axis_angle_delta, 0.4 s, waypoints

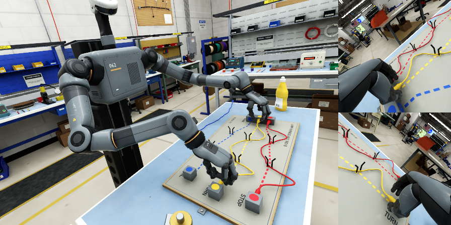R 647 -146 53, -1 3 -100, 99 11 -1, 28, tips 17 25 123, 26 69 125, 6 69 125, -13 40 66. L 659 334 55, 0 -3 -100, -98 20 -1, 28, tips 17 -25 123, 26 -69 124, 6 -69 125, -13 -40 66. Base. Camera 829 -554 454, -61 72 -35, 79 59 -16

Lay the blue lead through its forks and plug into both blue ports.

right position: -3.7 3.3 2.8; rotation: -0.41 -0.01 -0.91 0.7; gripper: 2.7; thumb: 0.0 0.0 0.0; index: 0.0 0.0 0.0; middle: 0.0 0.1 0.0; ring: 0.0 0.0 0.0
left position: -3.3 1.2 3.2; rotation: 0.07 0.02 1.00 4.2; gripper: 2.8; thumb: 0.0 0.0 0.0; index: 0.0 0.0 0.0; middle: 0.0 0.0 0.0; ring: 0.0 0.0 0.1
base: 0.0 0.0 0.0
